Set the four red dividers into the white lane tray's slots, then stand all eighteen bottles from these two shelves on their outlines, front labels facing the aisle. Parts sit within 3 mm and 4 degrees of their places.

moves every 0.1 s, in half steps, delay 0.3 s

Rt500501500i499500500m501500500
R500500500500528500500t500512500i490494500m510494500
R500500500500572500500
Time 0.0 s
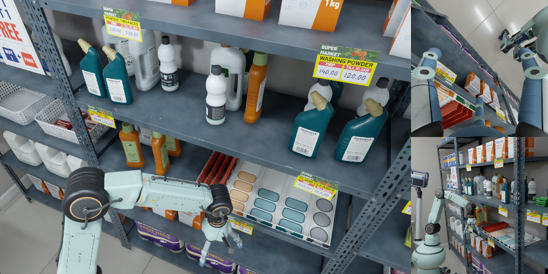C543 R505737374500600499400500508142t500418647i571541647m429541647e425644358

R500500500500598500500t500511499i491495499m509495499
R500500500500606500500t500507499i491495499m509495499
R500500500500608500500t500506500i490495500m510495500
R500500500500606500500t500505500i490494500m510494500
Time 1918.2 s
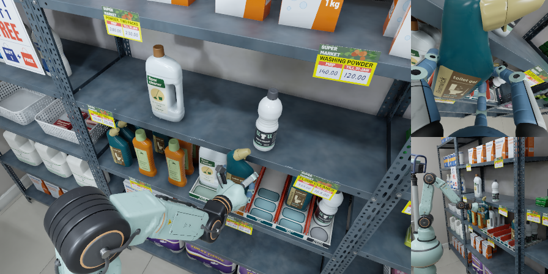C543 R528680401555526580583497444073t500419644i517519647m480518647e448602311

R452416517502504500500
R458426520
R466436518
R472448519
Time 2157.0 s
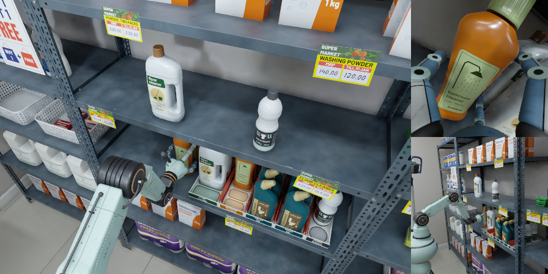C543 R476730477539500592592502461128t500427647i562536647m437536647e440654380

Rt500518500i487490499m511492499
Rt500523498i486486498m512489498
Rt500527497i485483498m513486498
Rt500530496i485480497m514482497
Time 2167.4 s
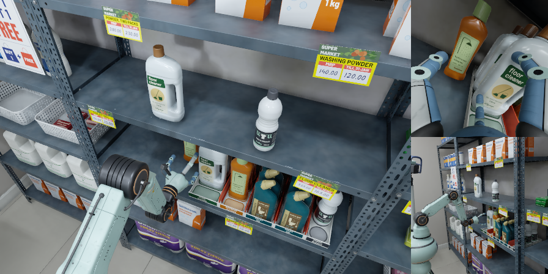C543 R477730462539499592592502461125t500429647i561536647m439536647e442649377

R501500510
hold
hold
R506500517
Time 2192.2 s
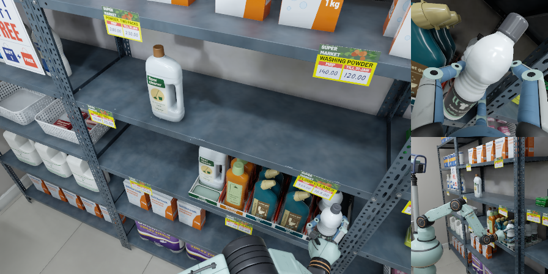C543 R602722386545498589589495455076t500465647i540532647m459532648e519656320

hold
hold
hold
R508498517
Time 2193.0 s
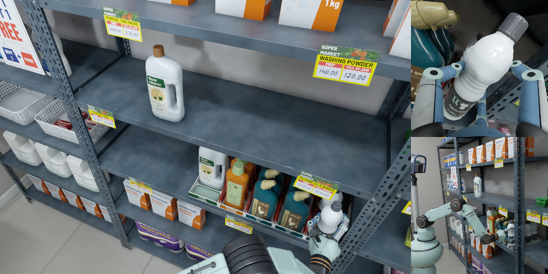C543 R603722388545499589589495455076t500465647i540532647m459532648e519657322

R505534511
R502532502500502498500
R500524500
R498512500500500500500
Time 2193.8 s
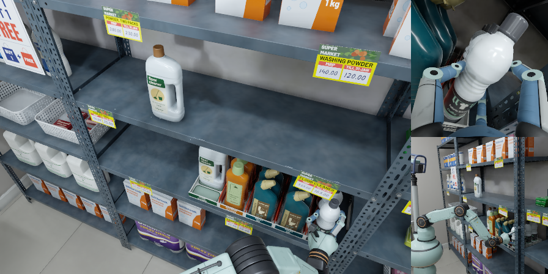C543 R606732396546498589589495454076t500465647i540532647m459532648e522668326

hold
hold
R500500500
R500504498
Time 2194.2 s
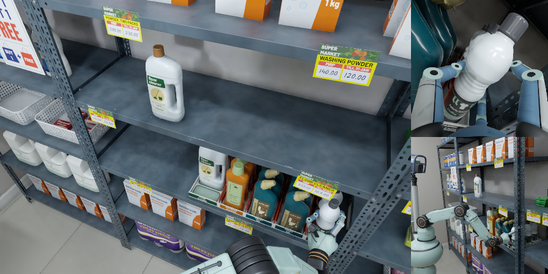C543 R606732396546498589589495454076t500465647i540532647m459532648e522668327

R500504498
R500502500
R500502500
hold
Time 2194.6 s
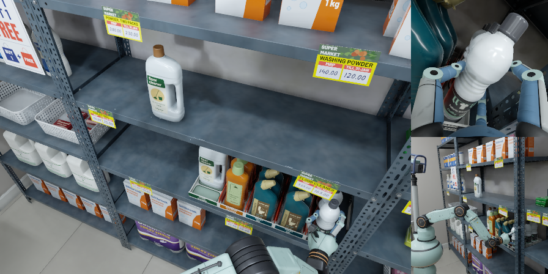C543 R606732396546498589589495454076t500465647i540532647m459532648e522669326

hold
Rt500488500i509505500m491505500
Rt500478498i515509499m484509499
Rt500478498i519511497m481511497
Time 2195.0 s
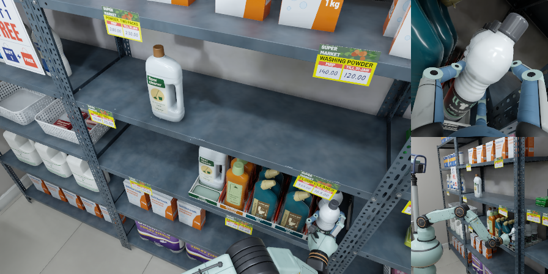C543 R607733396546498589589495454076t500465647i540532647m459532648e522670326

R498504500t500485498i513508498m488507498
Rt500503501i503498500m500498500
Rt500513501i496493501m505493501
Rt500514501i494492501m506493501
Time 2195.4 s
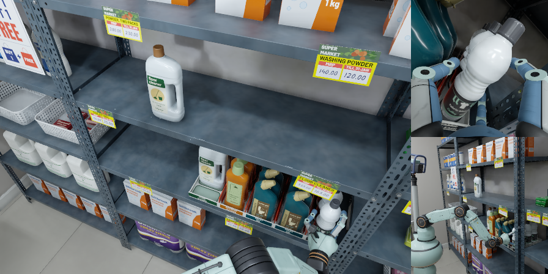C543 R606733396546498589589495454107t500447646i552540647m446539647e522669326

Ri496494500m503495500
Ri499496500m502494500
Ri498494500m503492500
Ri497493501m503491500
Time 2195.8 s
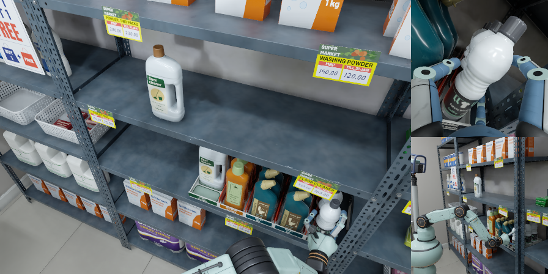C543 R606733396546498589589495454101t500455647i554536647m446536647e522670327

Ri496493501m504491500
Ri495495501
Ri494498501m504496501
Ri494501501m504499502
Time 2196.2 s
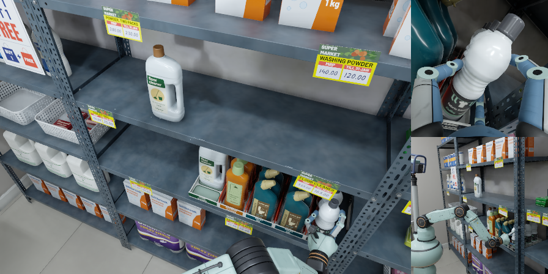C543 R606733396546498589589495454094t500458647i553531647m447531647e522670326

hold
Ri501503500m499505500
Ri503504499m497507499
Ri506504498m495507498
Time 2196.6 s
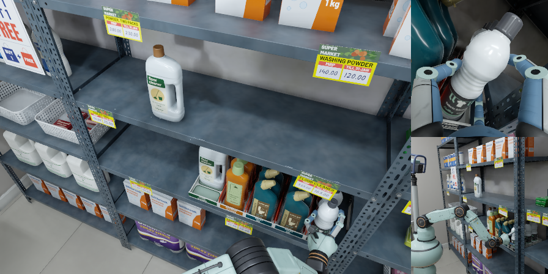C543 R606733396546498589589495454092t500456647i552530647m448529647e522670326

Ri503501499m498502499
Rt500490500i508501500m493501500
Rt500484499i506500500m494499500
Rt500486499i504500500
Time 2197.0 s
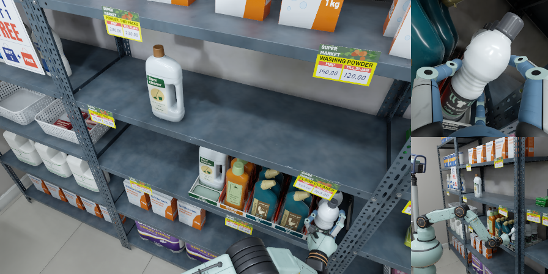C543 R606733396546498589589495454097t500456647i553534647m447535647e522670327

Rt500499500
Rt500508500
Rt500510500
hold
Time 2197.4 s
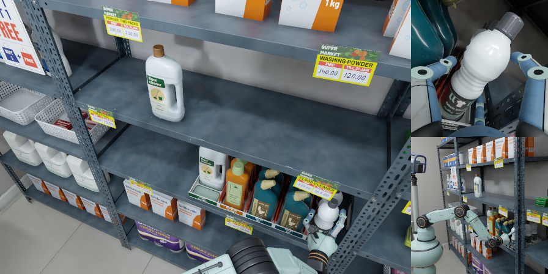C543 R606733396546498589589495454113t500444647i560535647m441535647e522670326

Rt500504500
hold
hold
hold
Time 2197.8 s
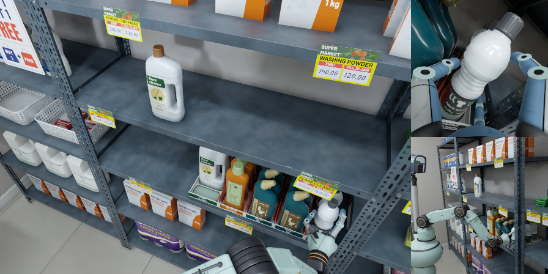C543 R606733396546498589589495454107t500453647i560534646m440534647e522670327

hold
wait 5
R502500502500496502500
R504500502500492502500
R504502502500492502500
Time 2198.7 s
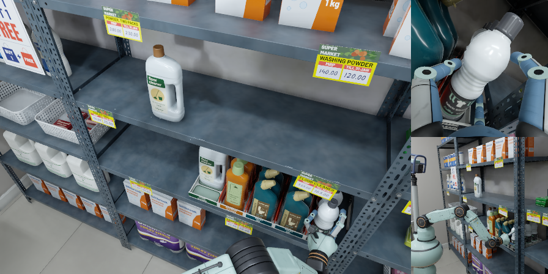C543 R606733396546498589589495454106t500454647i560534646m440534647e522670327

R502500502500494502500
R502500500500496502500
hold
R500500500
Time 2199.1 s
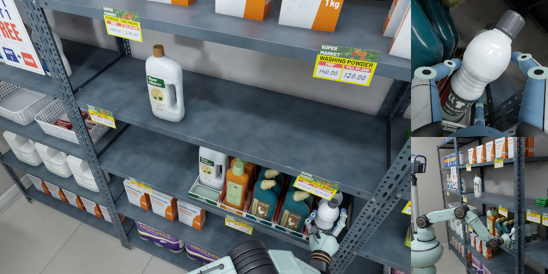C543 R607734397541499591591496459106t500454647i560534646m440534647e523671326

hold
hold
hold
Rt500515500i484490501m516491501
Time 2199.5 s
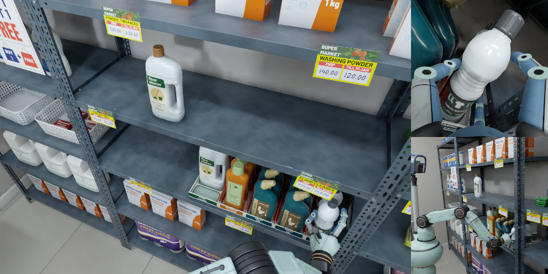C543 R607733397540499592592497460106t500454647i560534646m440534647e523672325

Rt500514500i480488502m520488502
Rt500518499i481489501m519489501
Rt500525494i480488499m519487499
Rt500530491i480488499m518485498
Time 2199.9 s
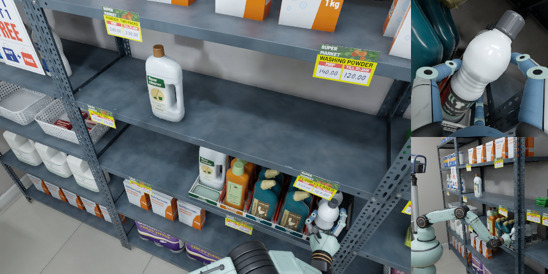C543 R607733397540499592592497460101t500456647i557533647m443533647e523672325

Rt500531490m517483498
Rt500531488m515480497
Rt500531488m514479497
Rt500531488i483484500
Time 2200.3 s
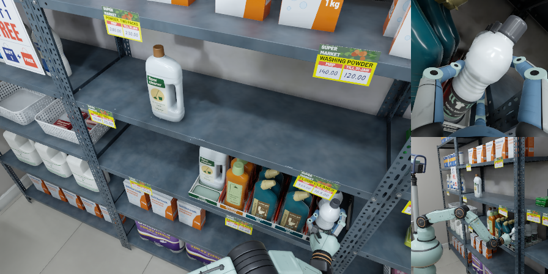C543 R607733397540499592592497460083t500463648i549533647m456529648e523672325

hold
hold
R502500500
R502494500500500500500
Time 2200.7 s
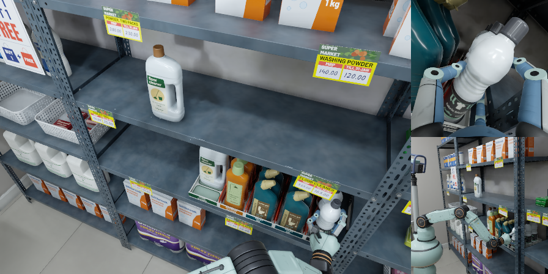C543 R607733397540499592592497460082t500465648i549534647m456529648e523672325

R500494500
hold
hold
hold
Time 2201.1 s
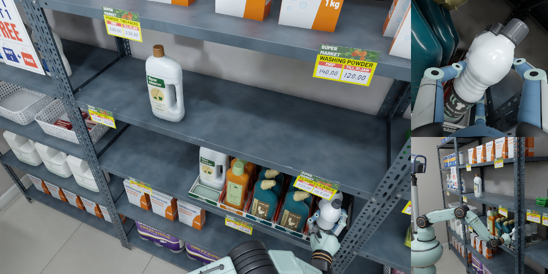C543 R607733397540499592592497460082t500466648i548535648m455529648e523671325

hold
hold
hold
R500494500500498500500
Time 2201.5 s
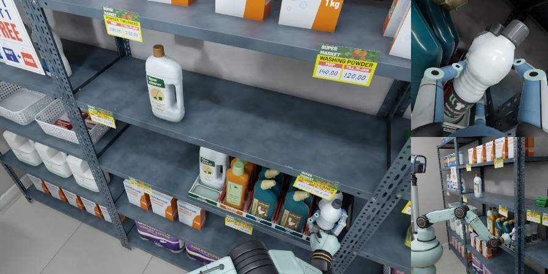C543 R607732397540499592592497460082t500466648i547536648m454529648e523671325

R500490498498498498500
R498492496496496498500
R499494494494494497500
R500496496496496498500
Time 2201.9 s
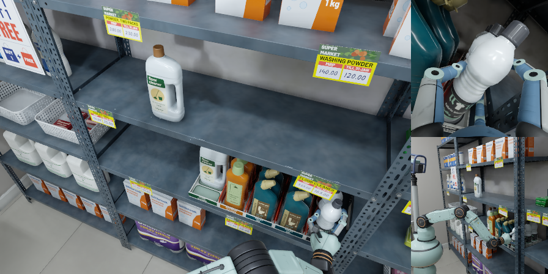C543 R607732397539499592592496461082t500466648i546536648m454528648e523671325

hold
R498496500
hold
hold
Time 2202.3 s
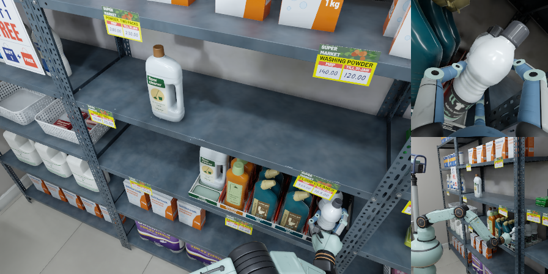C543 R607731396537501593593493463082t500466648i546536648m454528648e523670324

hold
hold
R498498500502500496500
R496498500503500492500
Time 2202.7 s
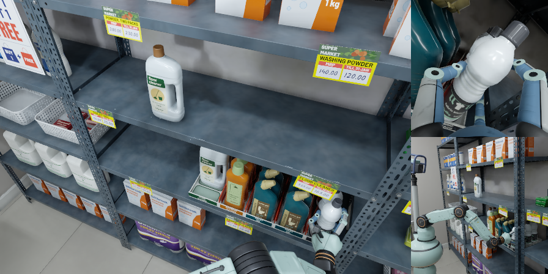C543 R607731396537501593593493463082t500466648i546536648m454528648e523670324

R496502500503502490500
R496502500505502490500
R496502500
hold
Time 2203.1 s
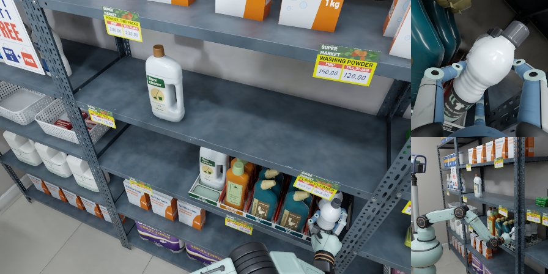C543 R606731396537498593592490463082t500466648i546536648m454528648e523671324

hold
hold
hold
hold
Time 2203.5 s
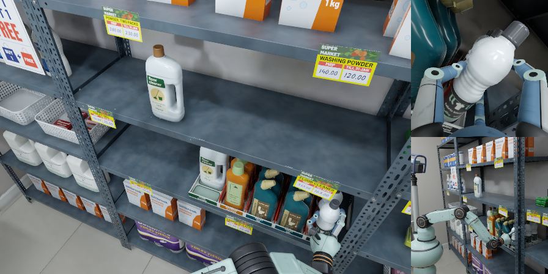C543 R606732396537496593592488462082t500466648i546536648m454528648e524672324

hold
R500500500
R502502500
R502504498
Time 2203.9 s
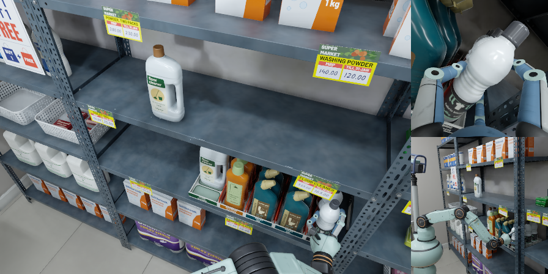C543 R606732396537496593592488462082t500466648i546536648m454528648e524672324

R500502498
hold
R500500500
R500500500
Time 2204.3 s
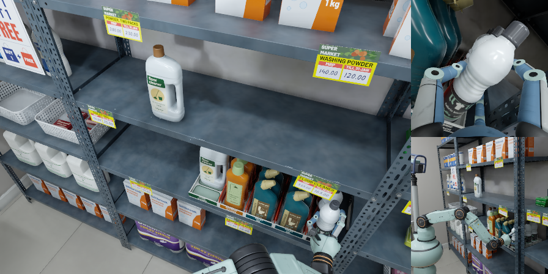C543 R606733396537496593592488462082t500466648i546536648m454528648e524673324

hold
hold
Rt500504498i507504501m490506501
Rt500506496i508505500m487508499
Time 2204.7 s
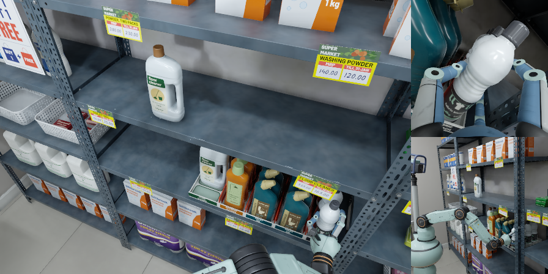C543 R606733396537496593592488462082t500466648i546536648m454528648e524674324

Rt500508496i510505500m484509498
Rt500508496i511504499m481509496
Rt500507498i510502499m491504499
Rt500504500i509501499
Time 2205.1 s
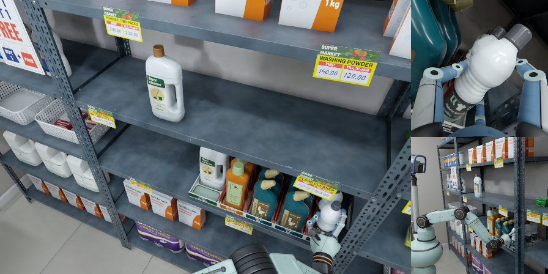C543 R606732396537495593592488462092t500468646i552541648m445534648e524673324

Rt500500503i506501500m502499502
Rt500496505m503499502
R500504500t500494504i499501500
Rt500495502i497501501
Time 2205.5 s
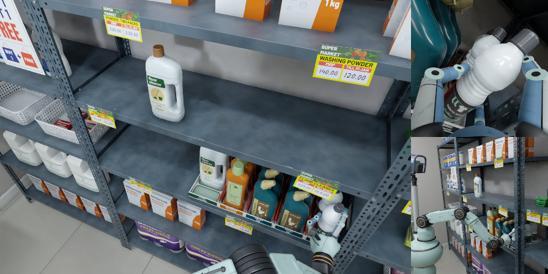C543 R606732396537495593592488462106t500472645i564544647m433539646e524673324

Rt500500497
Rt500502495i498500500
Rt500502496
Rt500480499
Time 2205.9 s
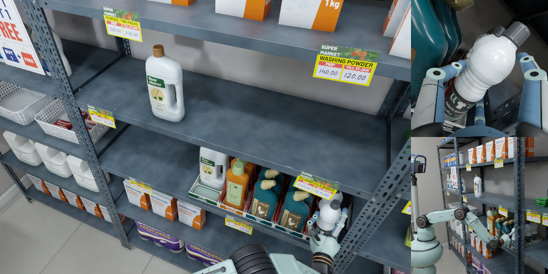C543 R606733396537496593592488462110t500464650i564545648m436539648e524674324

Rt500468500
Rt500465499
Rt500493500i503497499m499500499
Rt500513501
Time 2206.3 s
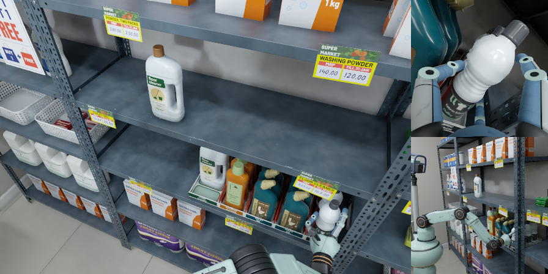C543 R606733396537496593592488462115t500455647i562545648m436539648e524674325

Rt500519501i503497500
hold
Ri502498500m499500500
Ri502498500
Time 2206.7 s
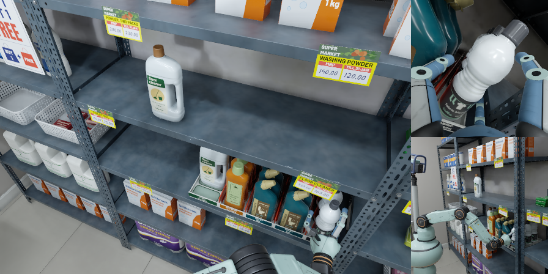C543 R606733396537496593592488462124t500441647i564543647m436538648e524674324

hold
hold
hold
Rm499500500
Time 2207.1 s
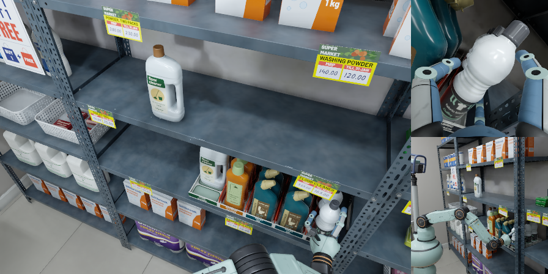C543 R606733396537496593592488462118t500453647i567540647m434539647e524674325

Ri500499500
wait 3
R495498489500502504500
R488494477497504506500m500499499
R483492468497504508500
R480494462497504508500
R477494457
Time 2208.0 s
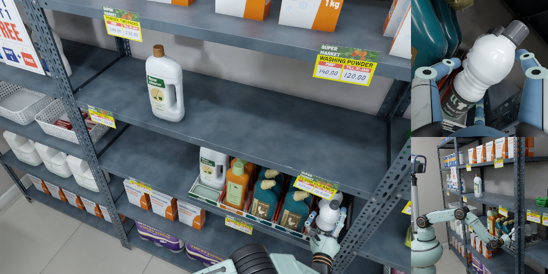C543 R606733395538496592592489462119t500453647i567539647m433539647e524673324

R473494453498500502500
R470496446
R468496444
R473496451
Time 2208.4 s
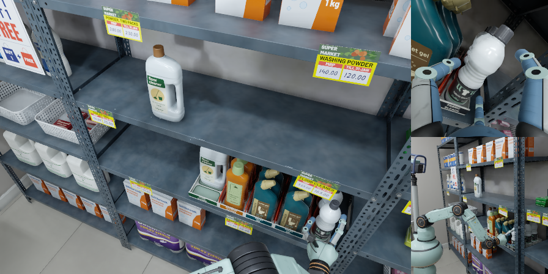C543 R601731387541500591591492459118t500453647i567539647m434538646e522664321

R480498464
R490500481
hold
hold
